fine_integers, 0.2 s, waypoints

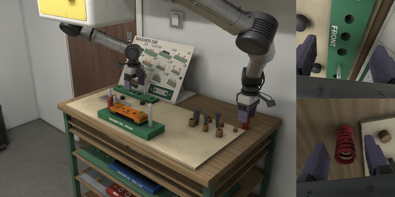R 487 -377 60, 0 0 -100, -100 1 0, 55. L 418 212 70, 0 0 -100, 100 0 0, 82. Base. Camera -620 -875 635, 66 64 -39, 69 -73 -1
48739,-37727,6004,22124,-22273,-53,5451,41813,21158,7031,-22255,-22150,41,8213,0,0,0

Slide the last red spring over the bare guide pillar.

48716,-37738,6090,22131,-22275,-41,1851,41825,21166,7036,-22255,-22151,40,8213,-2,-9,-1
